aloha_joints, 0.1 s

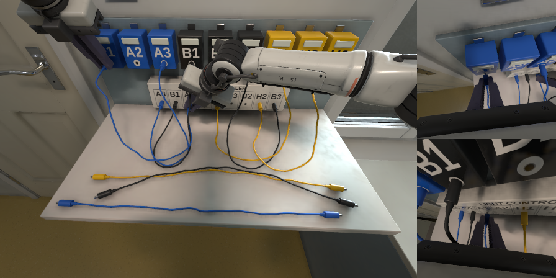R joints 95 11 -98 78 -105 49 -99, 620 94 59, 48 42 -77, 3 -88 -47, 12. L joints 122 49 -108 85 -87 75 -144, 616 317 193, 48 1 -88, 2 -100 0, 12. Torso joints 318. Base. Camera 149 5 407, 69 4 -73, 6 -100 0
[2.122, 0.863, -1.887, 1.487, -1.521, 1.305, -2.509, 0.09, 1.658, 0.192, -1.714, 1.359, -1.828, 0.849, -1.725, 0.09, 0.318, 0.000, 0.000, 0.000]

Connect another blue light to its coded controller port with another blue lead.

[2.093, 0.826, -1.882, 1.416, -1.521, 1.283, -2.541, 0.00, 1.645, 0.159, -1.708, 1.275, -1.810, 0.840, -1.773, 0.00, 0.318, 0.000, 0.000, 0.000]
